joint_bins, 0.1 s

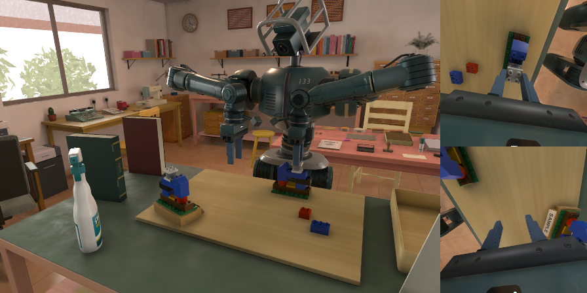R joints 105 29 -103 104 -78 82 -17, 432 -87 162, 1 0 -100, 100 -2 1, 50. L joints 110 33 -107 129 -81 75 1, 313 92 140, 0 0 -100, -100 2 0, 31. Torso joints 489. Base. Camera 1236 281 474, -85 -44 -29, -46 89 -3

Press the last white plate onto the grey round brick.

128 128 128 128 128 128 128 115 127 128 127 128 127 128 129 64 128 128 128 128
